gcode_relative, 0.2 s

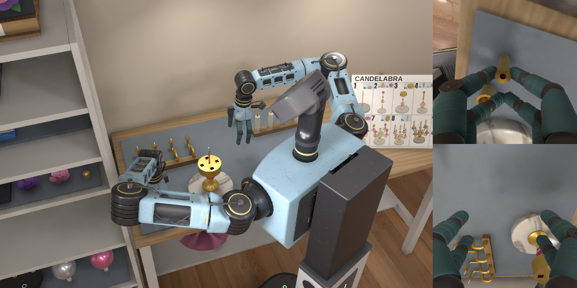R 462 -139 178, 4 9 -100, -91 42 0, 88, tips 19 -52 131, 19 52 132, -19 51 131, -19 -52 132. L 461 249 69, 0 0 -100, 99 -14 0, 11, tips 18 12 131, 19 -16 131, -19 -6 128, -19 5 128. Base. Camera -455 731 1285, 57 -47 -68, -65 -76 -3

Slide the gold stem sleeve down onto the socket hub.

T1 G91 G1 X0.0 Y0.0 Z0.0 A0.0 B0.0 C0.0 S88.7
T2 G91 G1 X0.2 Y-0.9 Z20.6 A0.0 B0.0 C0.0 S0.0
